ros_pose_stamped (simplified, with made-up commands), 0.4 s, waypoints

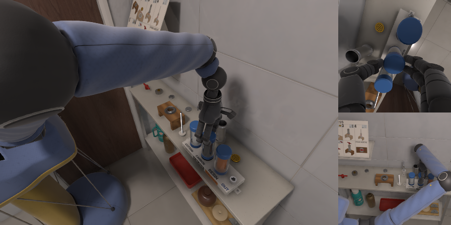R 620 -635 177, 0 0 -100, -98 -20 0, 49, tips 0 -39 176, 15 32 178, -15 33 178. Base. Camera 227 -919 716, 45 62 -65, 76 -65 -9
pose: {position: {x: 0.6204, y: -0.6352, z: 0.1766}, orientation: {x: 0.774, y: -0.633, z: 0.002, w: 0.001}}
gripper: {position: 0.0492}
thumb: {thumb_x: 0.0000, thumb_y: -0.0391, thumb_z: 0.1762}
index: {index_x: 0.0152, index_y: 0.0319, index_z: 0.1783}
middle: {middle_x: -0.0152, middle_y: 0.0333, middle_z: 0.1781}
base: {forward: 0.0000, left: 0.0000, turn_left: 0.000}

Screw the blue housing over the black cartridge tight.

pose: {position: {x: 0.6214, y: -0.6353, z: 0.1764}, orientation: {x: 0.471, y: -0.882, z: 0.003, w: -0.001}}
gripper: {position: 0.0346}
thumb: {thumb_x: 0.0000, thumb_y: -0.0288, thumb_z: 0.1738}
index: {index_x: 0.0152, index_y: 0.0218, index_z: 0.1761}
middle: {middle_x: -0.0152, middle_y: 0.0220, middle_z: 0.1753}
